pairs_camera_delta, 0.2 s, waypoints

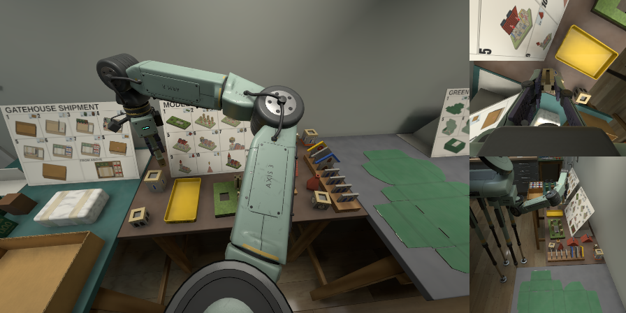R -260 -14 530, 0 73 69, 50 60 -63, 21. Base. Head -5 43. Camera 1346, 0 -73 -68

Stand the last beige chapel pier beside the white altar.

position x=+58 y=+7 z=-9 rotation rx=-0.5 ry=+2.3 rz=+1.9 grip=-21 | base forward=+0 left=+0 turn_left=+0.0
